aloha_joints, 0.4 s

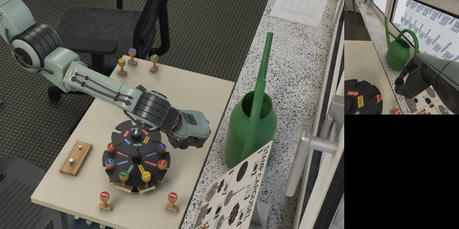R joints 3 42 50 36 -79 -53, 750 98 943, -16 13 -98, 64 77 0, 13, tips 19 33 148, 21 77 150, 8 54 76, -13 51 68. Torso joints 751. Camera 1156 -827 2032, -31 64 -70, 88 47 4
[0.059, 0.737, 0.867, 0.634, -1.370, -0.918, 0.12, 0.019, 0.033, 0.148, 0.021, 0.077, 0.150, 0.008, 0.054, 0.076, -0.013, 0.051, 0.068, 0.751]

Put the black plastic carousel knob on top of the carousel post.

[0.059, 0.742, 0.830, 0.639, -1.346, -0.936, 0.00, 0.020, 0.042, 0.146, 0.021, 0.069, 0.148, 0.008, 0.054, 0.076, -0.013, 0.051, 0.068, 0.787]
